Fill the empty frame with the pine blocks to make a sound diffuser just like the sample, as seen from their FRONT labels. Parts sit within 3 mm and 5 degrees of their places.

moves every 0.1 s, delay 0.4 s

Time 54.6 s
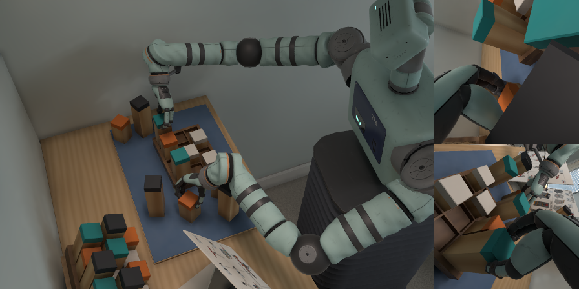C550 R462754489474596488543500410039t513512605i518563605m504564605e531719531 L486768425480594473581500441040t513487604i518435605m504434605e559734366

hold
hold
Rt501515497i499490498m500494499 L503494500
Rt499500500i500499500m500499500 L504489500
Rt500499500i500501500m500501500 L504487499
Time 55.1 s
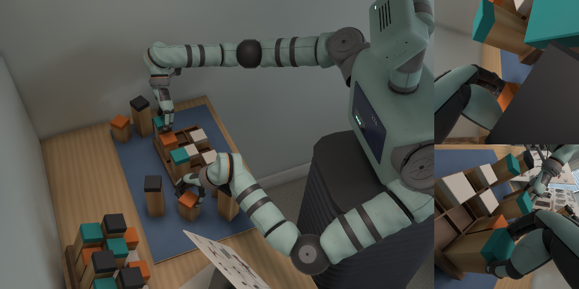C550 R462755489474596488543500410039t513512605i518563605m504564605e531720531 L486768425480594473581500441038t513486605i517435605m503435605e559734366

Rt500499500i500502500m500502500 L504485499
Rt500499500i500502500m500503500 L506479500
R501497499t500498500i500503500m500503500 L508473501
R502492499t500493500i500508500m500508500 L509469502499502500500
R502486499t500492500i500509500m500509500 L510466504499505500500
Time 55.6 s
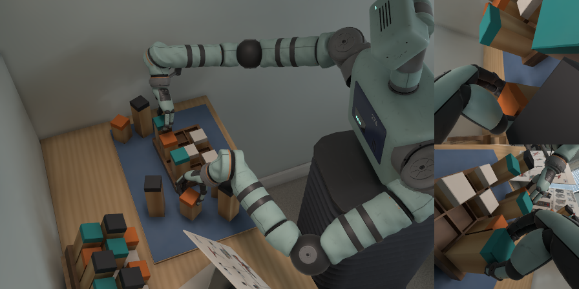C550 R462755489474596488543500410043t513510605i518565605m504565606e531720531 L487763425480594473581500441038t513486605i517435605m503435605e559733365

R502476500499505501500t500495500 L512466507500506500500t501471492i500519496m500511498
R501468500499511501500 L513467510500507500500
R500464502498515501500 L513468514500509500500
R498463504497517502500 L513471518500510500500
R496466505497518502500 L512476522500510500500
